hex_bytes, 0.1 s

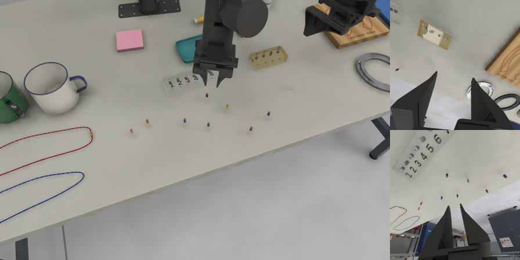R 31 494 418, -9 92 -39, 99 4 -14, 22. L 293 480 579, 1 100 -6, 82 3 57, 75. Camera 607, -1 86 51, 100 1 0

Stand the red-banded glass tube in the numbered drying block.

7B38E787282C777869B39800800800800800800000
